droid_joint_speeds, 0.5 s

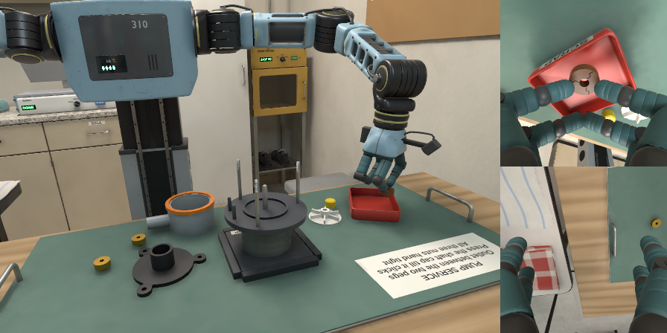R joints 111 54 -101 103 -77 93 138, 470 -233 243, 0 0 -100, 0 100 0, 112, tips 19 -66 131, 19 66 131, -19 66 131, -19 -66 131. L joints 89 81 -108 86 -85 75 -49, 414 493 52, -8 -6 -100, 60 -80 0, 16, tips 19 16 109, 19 -16 109, -19 -6 109, -19 6 109. Torso joints 743. Base. Camera 966 146 322, -93 15 -33, 17 98 -4

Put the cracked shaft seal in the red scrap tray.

[0.00, 0.00, 0.00, 0.00, 0.00, 0.00, 0.00, 0.00, 0.000, 0.000, 0.000, 0.000, 0.000, 0.000, 0.000, 0.000, 0.000, 0.000, 0.000, 0.000, -0.13, -0.08, -0.04, -0.09, 0.03, -0.16, -0.03, 0.99, 0.000, 0.000, 0.000, 0.000, 0.000, 0.000, 0.000, 0.000, 0.000, 0.000, 0.000, 0.000, 0.000, 0.000, 0.000, 0.000]
